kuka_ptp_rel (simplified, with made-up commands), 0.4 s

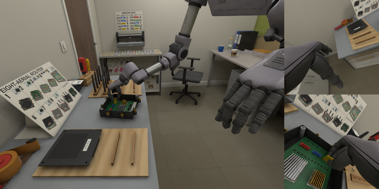R joints 6 8 69 -26 -48 57, 501 -407 905, 5 -4 -100, 74 -68 6, 14, tips 15 33 124, 22 62 126, 5 61 125, -12 42 58, -27 39 53. L joints 9 12 127 20 -98 -3, 470 280 1173, 0 0 -100, -97 26 0, 96, tips 15 12 123, 26 -106 124, 5 -106 125, -16 -106 122, -40 -102 103. Torso joints 678. Base. Camera 796 379 1366, -47 -74 -47, -83 55 -3

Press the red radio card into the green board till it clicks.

R: PTP_REL {A1 -1.16, A2 0.38, A3 4.52, A4 1.63, A5 -3.08, A6 -1.86}
R: GRIP(18.5)
R: SET_thumb({thumb_x -0.1, thumb_y -0.7, thumb_z 0.1})
R: SET_index({index_x -0.3, index_y 0.7, index_z 0.0})
R: SET_middle({middle_x 0.0, middle_y 2.2, middle_z -0.1})
R: SET_ring({ring_x 0.2, ring_y -2.4, ring_z 4.6})
R: SET_little({little_x 0.5, little_y 0.1, little_z 3.4})
